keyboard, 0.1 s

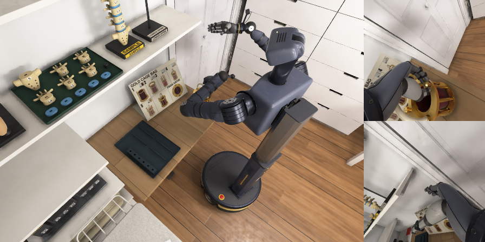R 216 718 1200, -82 4 -57, -56 9 82, 96, tips 15 -12 123, 21 106 124, 4 106 125, -13 107 122, -28 104 102. L 202 1076 1043, -16 98 -7, 34 -1 -94, 15, tips 15 -31 124, 24 -62 125, 6 -61 125, -10 -40 65, -21 -39 59. Base. Camera 2058, 0 82 57, 100 0 0

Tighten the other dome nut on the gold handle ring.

L> f1 e12 x15 ring 0 0 -1 little 1 0 -1
